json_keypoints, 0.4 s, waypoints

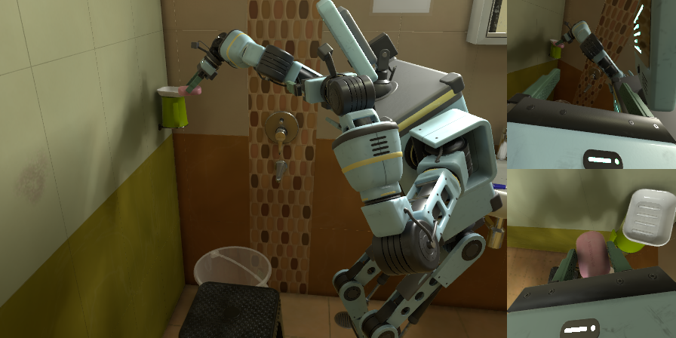R 610 -541 1135, 69 -6 -73, -8 -100 1, 55. L 368 111 1272, -2 -100 -7, -99 1 11, 110. Camera 749 1060 1480, -22 -89 -39, -97 24 -1
{"right": {"points": [527.7, -533.1, 1221.7, 613.0, -503.0, 1134.2, 607.1, -578.0, 1135.1]}, "left": {"points": [371.0, 230.7, 1280.0, 303.8, 111.9, 1279.0, 433.0, 110.1, 1264.5]}}

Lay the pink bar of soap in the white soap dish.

{"right": {"points": [529.7, -539.3, 1243.5, 617.1, -516.8, 1156.5, 606.2, -588.4, 1157.1]}, "left": {"points": [371.0, 230.6, 1280.1, 303.8, 111.8, 1279.1, 432.9, 110.0, 1264.6]}}
